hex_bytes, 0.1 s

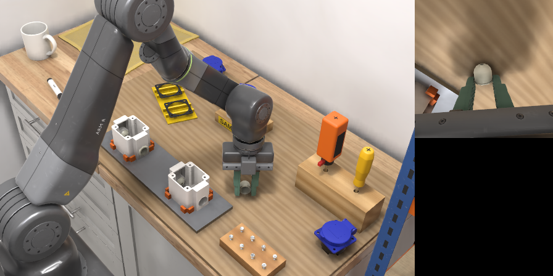R 97 959 888, 0 99 -13, 100 0 0, 27. Base. Camera 991, 1 67 74, 100 -1 0

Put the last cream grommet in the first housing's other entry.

7D97F675D8008197CEFFF800800800
